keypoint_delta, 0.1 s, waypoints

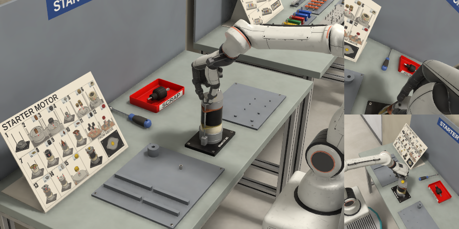R 115 902 1621, 1 100 0, -61 1 79, 5, tips 21 47 176, 23 86 178, 9 60 100, -14 57 91, -31 56 80. Base. Camera 1109, 0 51 86, 100 0 0

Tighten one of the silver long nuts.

R501501500507499502490499497t500500500i499499500m499501504r500500503l500500502 B500500500
